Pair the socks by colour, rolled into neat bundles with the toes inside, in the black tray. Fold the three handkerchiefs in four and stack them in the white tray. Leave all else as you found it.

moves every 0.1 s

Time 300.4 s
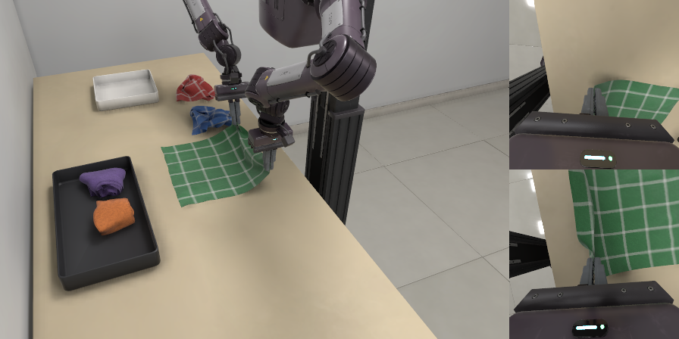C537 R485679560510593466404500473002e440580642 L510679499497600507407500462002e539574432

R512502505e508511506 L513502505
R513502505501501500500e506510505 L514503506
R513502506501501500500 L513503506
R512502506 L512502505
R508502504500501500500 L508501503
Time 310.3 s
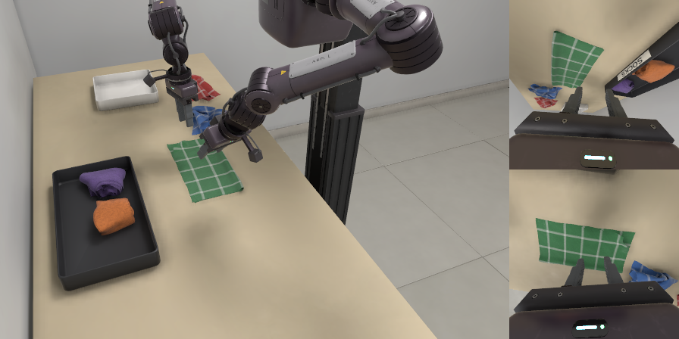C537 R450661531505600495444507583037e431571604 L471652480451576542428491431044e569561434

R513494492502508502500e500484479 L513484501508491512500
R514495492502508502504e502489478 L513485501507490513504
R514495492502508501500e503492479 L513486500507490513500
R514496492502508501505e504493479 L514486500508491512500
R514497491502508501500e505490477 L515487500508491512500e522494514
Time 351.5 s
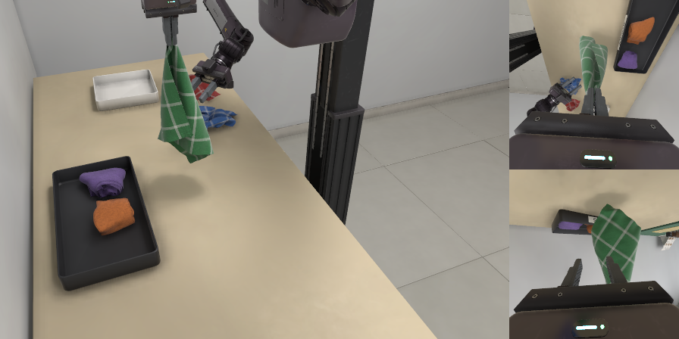C537 R454646541451535420585500448045e456592656 L451588499490597524407500462002e526516446

L500499499496506500500
L498498498492512500500
L497498499491514500500
L497498499491514500500
L497498499491514500500e489484519
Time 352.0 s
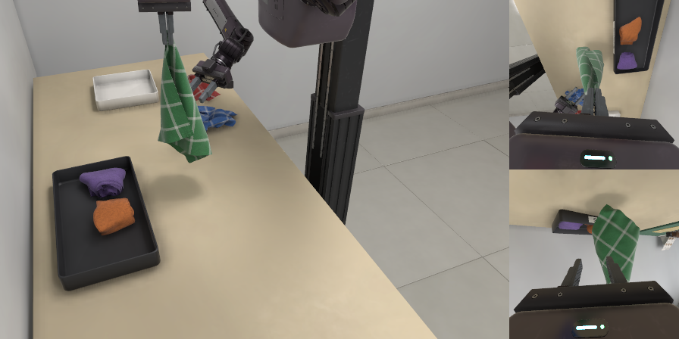C537 R454646541451535420585500448045e456592656 L449588498495599512401496485002e521511453

L498498498491514500500
L498499498491515501500
L498499497491515501500
L498499497491514500500
L498499498491514500500
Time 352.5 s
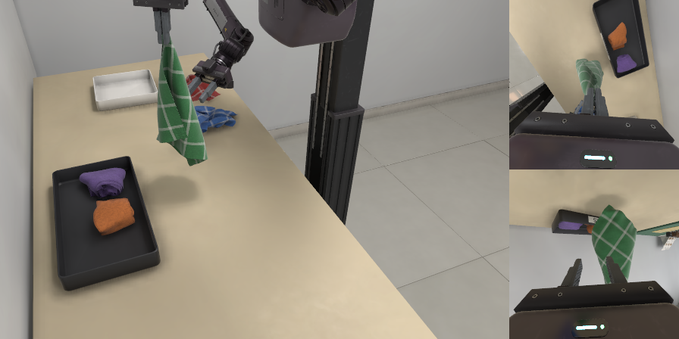C537 R454646541451535420585500448045e456592656 L447587497496600496401496513002e516504462

L498499498491514500500
L499499498491514501500
L499499497491514501500
L499499497491514501500e498492516
L498499498492513503500
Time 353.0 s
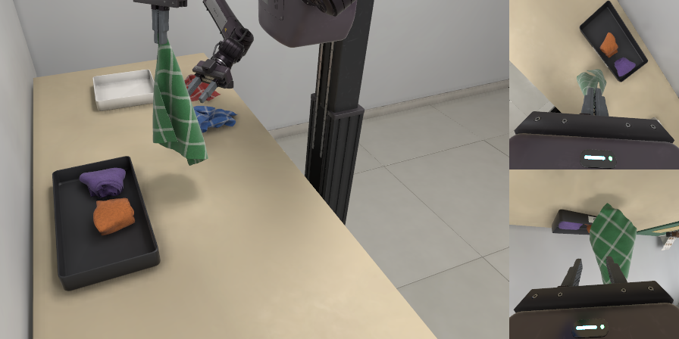C537 R454646541451535420585500448045e456592656 L445587495491598480408499540002e514500471

L498499498492513506500
L498499498493513508500
L498500498493512508500
L498500498493512508500
L497500498493512507500
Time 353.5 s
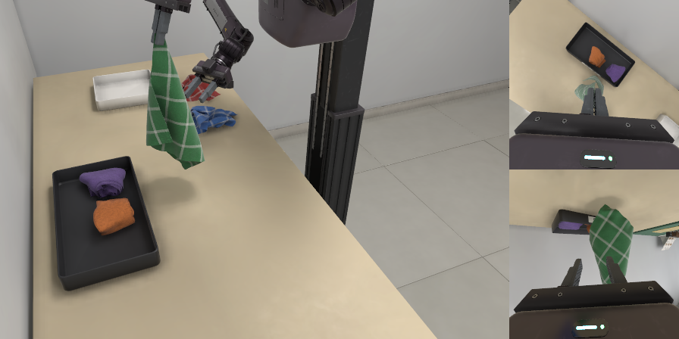C537 R454646541451535420585500448045e456592656 L443587495472591471421494561002e518497471

L497500499493512507500
L498501499493512508500e501505491
L498501499493512508500
L498501499493512508500
L498501499493512508500
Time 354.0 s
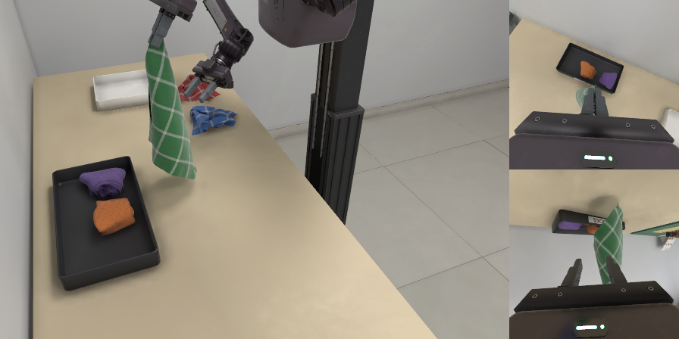C537 R454646541451535420585500448045e456592656 L441588494452582468438494578002e520498469

L499501499493513507500e500506491
L499501500493513507500e497511487
L498502500493512508500
L498502500493512508500
L499502500493511507500e499508490
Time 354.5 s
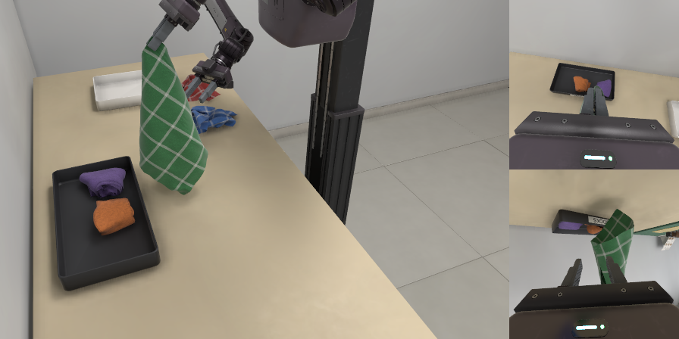C537 R454646541451535420585500448045e456592656 L439589494434569471459499591002e521501464

L501501500496507504500
hold
hold
hold
hold
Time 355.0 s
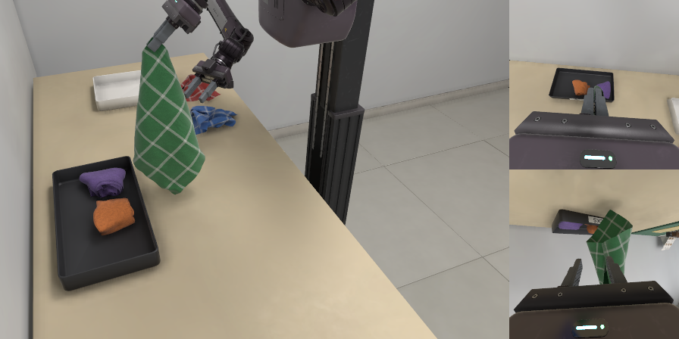C537 R454646541451535420585500448045e456592656 L439590494431567472462500593002e521503461

hold
hold
hold
hold
hold
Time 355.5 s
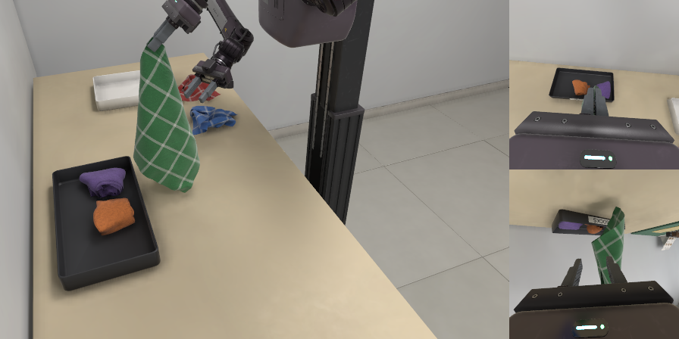C537 R454646541451535420585500448045e456592656 L439589494431567472462500593002e521503461

hold
hold
hold
hold
hold
